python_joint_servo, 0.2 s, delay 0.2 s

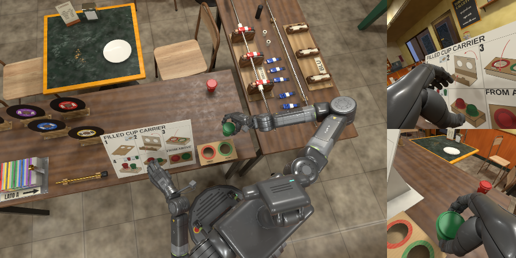R joints 92 82 -120 134 32 -37 95, 363 -240 148, 5 43 -90, 99 -12 0, 53, tips 15 12 124, 24 81 125, 6 81 125, -10 43 56, -22 42 51. L joints -7 26 -23 136 -18 -53 55, 413 147 170, 59 -24 -77, -80 -17 -57, 66, tips 14 -6 124, 21 -87 125, 4 -87 125, -12 -88 122, -27 -90 109. Torso joints 373. Base. Camera 119 198 1357, 27 -23 -93, -63 -78 1
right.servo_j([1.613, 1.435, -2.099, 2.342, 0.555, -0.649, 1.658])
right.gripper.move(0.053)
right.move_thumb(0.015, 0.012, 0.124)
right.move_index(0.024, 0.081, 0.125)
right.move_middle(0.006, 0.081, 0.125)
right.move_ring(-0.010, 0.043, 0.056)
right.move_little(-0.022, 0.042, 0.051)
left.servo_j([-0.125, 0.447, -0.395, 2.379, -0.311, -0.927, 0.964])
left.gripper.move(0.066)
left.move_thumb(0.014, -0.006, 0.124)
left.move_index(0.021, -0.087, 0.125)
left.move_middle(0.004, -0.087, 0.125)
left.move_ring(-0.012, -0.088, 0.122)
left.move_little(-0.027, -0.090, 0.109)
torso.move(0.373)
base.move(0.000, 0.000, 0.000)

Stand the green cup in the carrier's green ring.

right.servo_j([1.490, 1.379, -2.131, 2.432, 0.326, -0.635, 1.747])
right.gripper.move(0.039)
right.move_thumb(0.017, 0.024, 0.123)
right.move_index(0.023, 0.074, 0.124)
right.move_middle(0.006, 0.076, 0.124)
right.move_ring(-0.011, 0.043, 0.055)
right.move_little(-0.021, 0.041, 0.051)
left.servo_j([-0.125, 0.447, -0.395, 2.379, -0.311, -0.926, 0.964])
left.gripper.move(0.067)
left.move_thumb(0.015, -0.006, 0.124)
left.move_index(0.021, -0.088, 0.125)
